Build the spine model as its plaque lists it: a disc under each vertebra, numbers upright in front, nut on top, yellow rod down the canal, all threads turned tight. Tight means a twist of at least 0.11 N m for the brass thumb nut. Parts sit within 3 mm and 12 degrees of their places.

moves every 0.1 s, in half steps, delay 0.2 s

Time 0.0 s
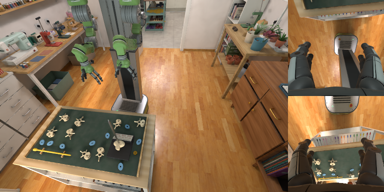C546 R386656456500600500596500473126t518426647i518574647m482574647r482426647e379612530 L457643448500600500404500527126t518574647i518426647m482426647r482574647e476608517

R501500502 L501500502
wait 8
R497496499498500501500 L499500498
R487484488493500503500t500506500i500494500m500494500r500506500 L497506480
R472472472484502504500t500512500i500489500m500489500r500511500 L492516456
R454456451475504507500t500511500i500489500m500489500r500511500 L481528428
R438442434468504510500t500509499i500489499m500489499r500511499 L472538404
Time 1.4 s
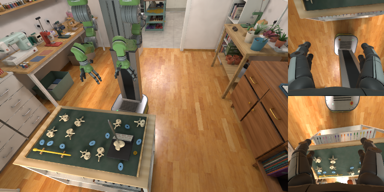C546 R383653453498600494596500473119t518432647i518568647m482568647r482432647e379613530 L456645443500600500404500527126t518574647i518426647m482426647r482574647e474609512

R426440423466504511500t500506500i500489500m500489500r500511500e497506486 L467544397e473518407
R420440419466504511500t500505500i500489500m500489500r500511500e496498489 L466546404e478506419
R414440421469504509500t500505500i500488500m500488500r500512500 L475536428e482500441
R411438425472502511500t500507500i500489498m500489498r500511498e491498469 L485524454e488500464
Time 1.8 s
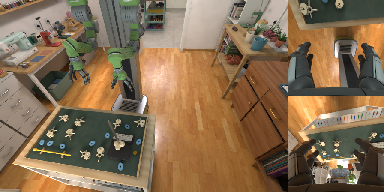C546 R365638433490594467595500470093t518443647i518553647m482553647r482447647e378613525 L449656420500600502404500527126t518574647i518426647m482426647r482574647e469612493

R411434433474502510500t500508500i500489494m500489494r500511494 L493510481e497500486
R410426442476504509500t500508500i500488488m500488488r500512488 L497502497
R418420454474504510500t500509498i500494493m500494493r500506493
R429418465474502510500t500509494i500496493m500496493r500504493
